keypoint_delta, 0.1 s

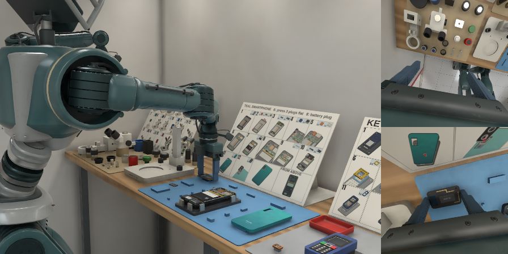R 65 396 1316, 0 100 -1, 59 -1 -81, 72. L -357 120 1551, 0 100 0, 60 0 -80, 110. Base. Camera 415, 0 17 99, 100 -1 0

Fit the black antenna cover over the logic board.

R501489492503500498498501505 B500500500
